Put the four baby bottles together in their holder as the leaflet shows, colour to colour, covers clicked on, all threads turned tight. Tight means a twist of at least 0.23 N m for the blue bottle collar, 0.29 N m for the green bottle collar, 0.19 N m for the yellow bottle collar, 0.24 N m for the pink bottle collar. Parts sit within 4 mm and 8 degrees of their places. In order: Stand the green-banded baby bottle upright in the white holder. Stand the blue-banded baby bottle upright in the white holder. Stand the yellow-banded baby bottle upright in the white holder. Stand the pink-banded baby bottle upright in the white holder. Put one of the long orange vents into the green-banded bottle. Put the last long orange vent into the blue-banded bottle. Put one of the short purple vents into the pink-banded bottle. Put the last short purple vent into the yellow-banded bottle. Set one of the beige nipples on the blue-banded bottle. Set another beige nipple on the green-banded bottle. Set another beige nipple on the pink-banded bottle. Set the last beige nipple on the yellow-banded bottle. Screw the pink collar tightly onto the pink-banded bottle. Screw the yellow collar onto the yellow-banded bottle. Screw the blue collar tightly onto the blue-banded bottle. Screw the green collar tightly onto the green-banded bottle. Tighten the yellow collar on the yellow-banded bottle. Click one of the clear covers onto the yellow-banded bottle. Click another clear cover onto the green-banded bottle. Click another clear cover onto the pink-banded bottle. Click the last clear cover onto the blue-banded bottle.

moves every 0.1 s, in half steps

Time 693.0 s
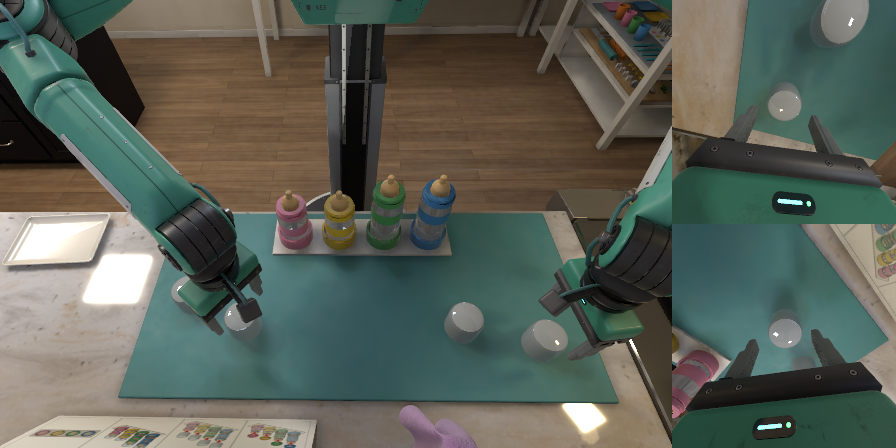C552 R457643317500600500439500421079e393556379 L589645310500600499487501599076e633553384

L499500503500500500500
hold
hold
hold
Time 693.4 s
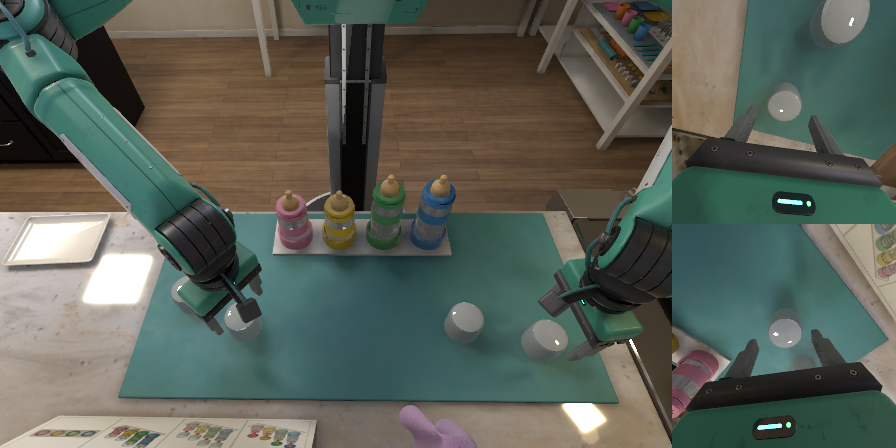C552 R457643317500600500439500421079e393556379 L589646310501600499487501599076e633553384

hold
hold
hold
L498496504
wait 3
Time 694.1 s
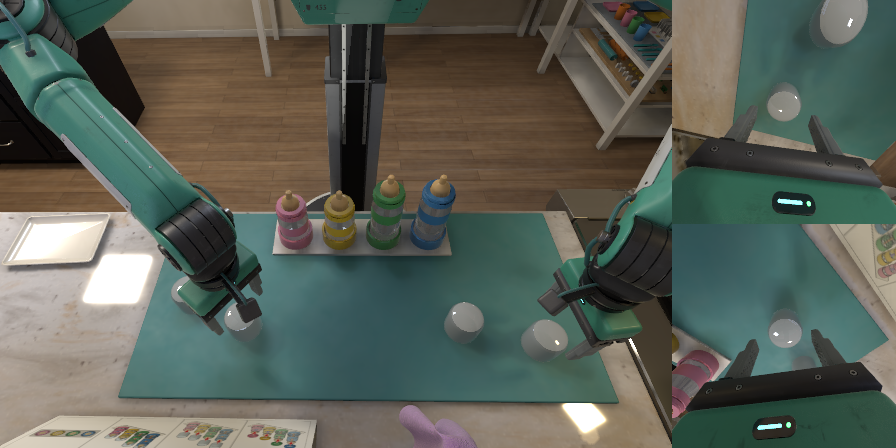C552 R457643317500600500439500421079e393556379 L589645310501600499487501599076e633553384

R497514502
R497532502
R497548502
R498554501
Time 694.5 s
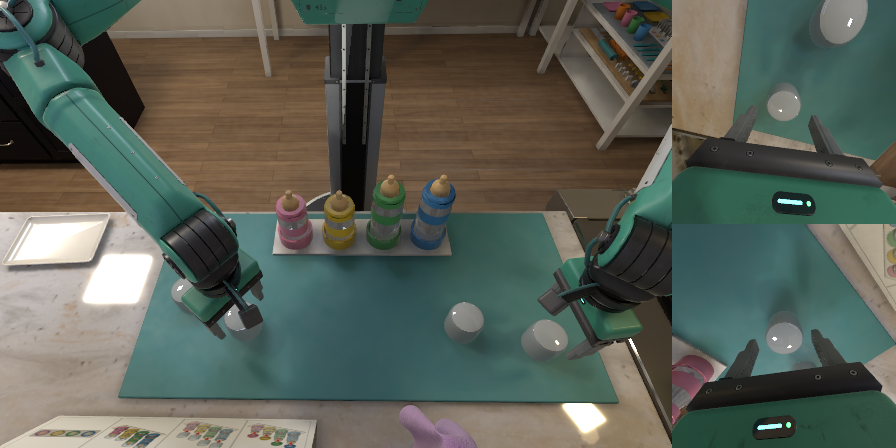C552 R456650317500600500439500421079e395560378 L589645310501600499487501599076e633553384

R499548503
R499538503
R499524503
R499516503499500498500
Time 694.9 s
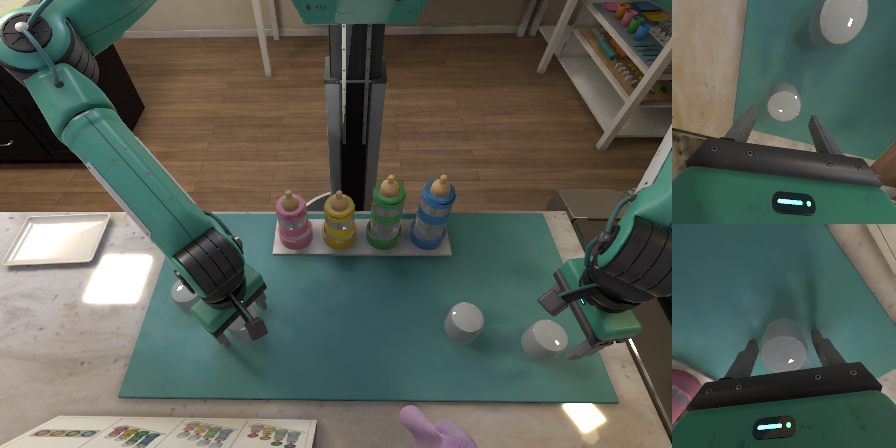C552 R456659316500600500439500421079e397565378 L589645310500600499487501599076e633553384

R499508503
hold
hold
R499498503500500500474
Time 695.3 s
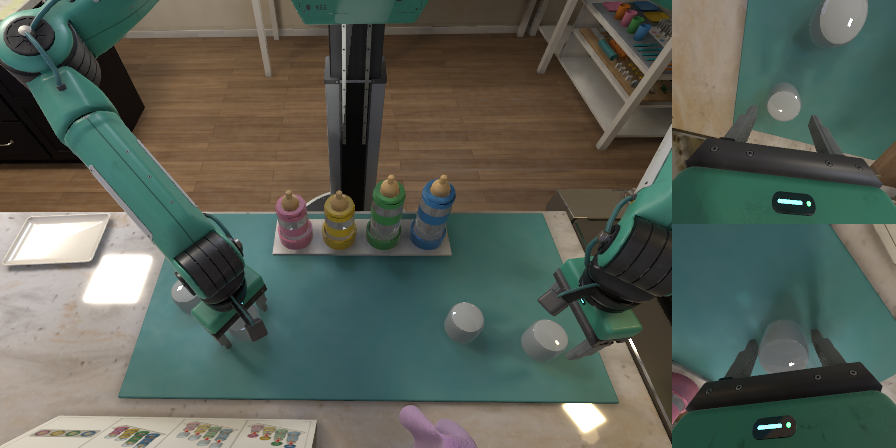C552 R456660317501600500439500421079e397565379 L589645310500600499487501599076e633553384

hold
hold
hold
hold
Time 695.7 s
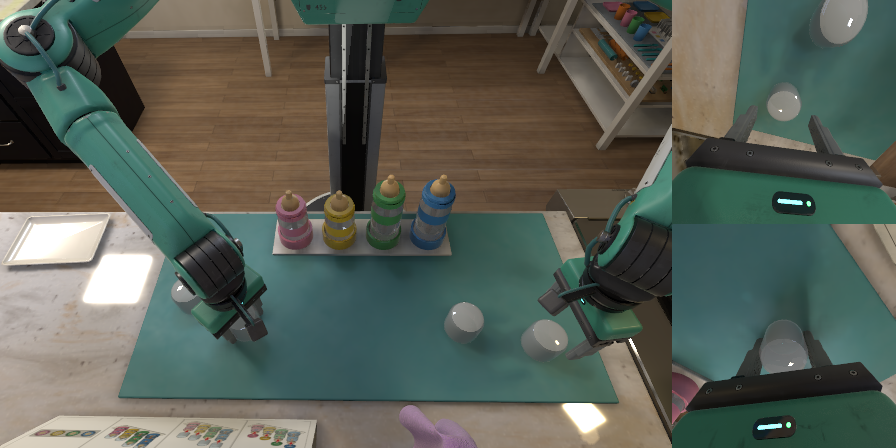C552 R456660317501600500439500421056e397565379 L589645310500600499487501599076e633553384

hold
R499498503500500500495
hold
R499494503
R502478503
R506458508500498500500
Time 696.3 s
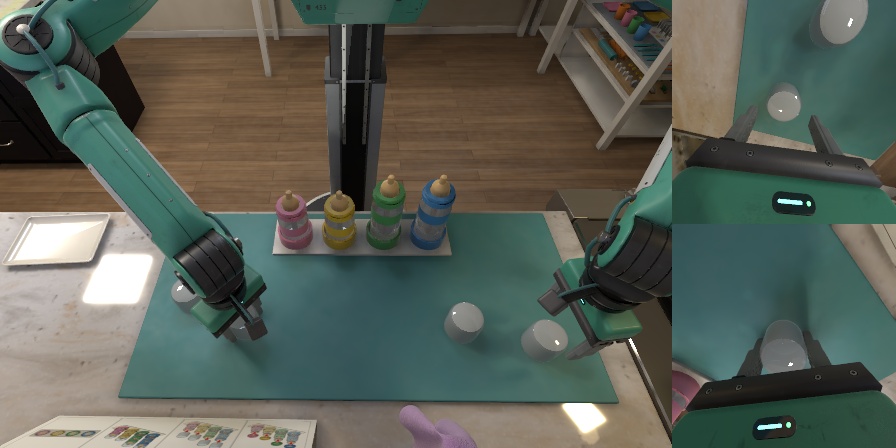C552 R456659317501600500439500421055e396564379 L589645310500600499487501599076e633553384

R521442524500492500500
R537434545500486500500
R551436557500482500500
R558440565500482500500
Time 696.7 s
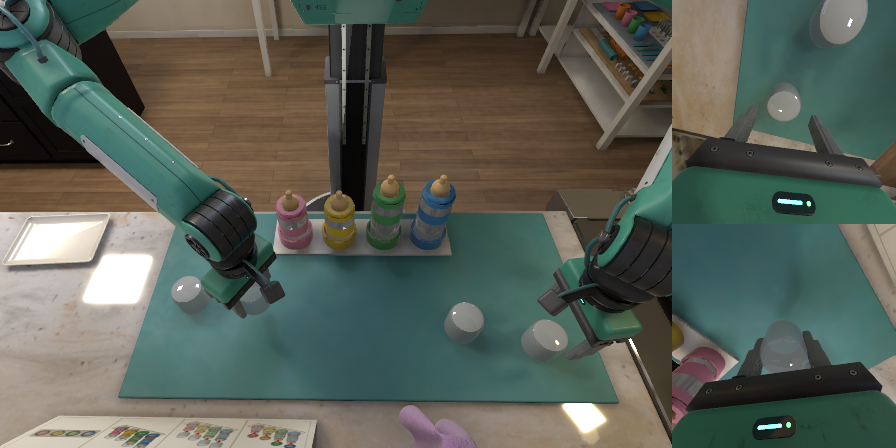C552 R463645325501600499446500416055e393558379 L589645310500600499487501599076e633553384

R559442566500480500500e506472491
R559442566502480499500e511472488
R559442566502480499500e514472486
R559442566500480500500e520480484
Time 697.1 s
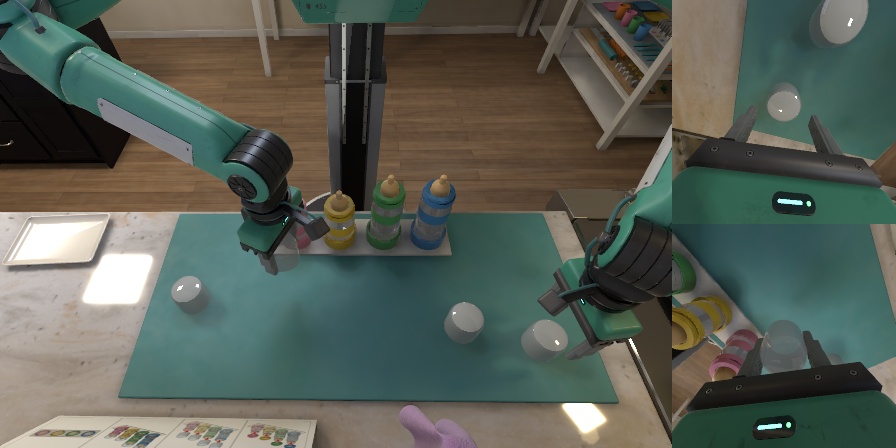C552 R476633340501600499459500409055e394551377 L589645310500600500487501599076e633553384

R560442568500480500500e520478484
R560444568502480499500
R559444566503480501500
R559448566500478500500
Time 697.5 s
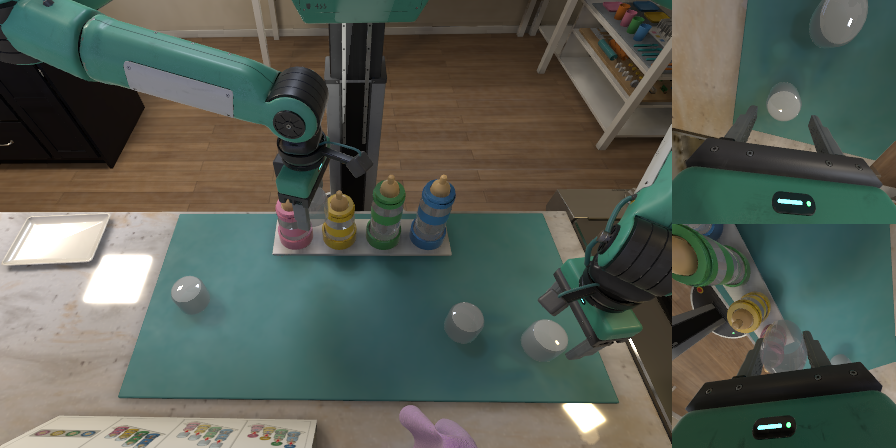C552 R489621354501600499474500403055e399546374 L589645310500600499487501599076e632552384

R553466561500480500500
R546488554500484500500
R530512538502490499500
R513528520
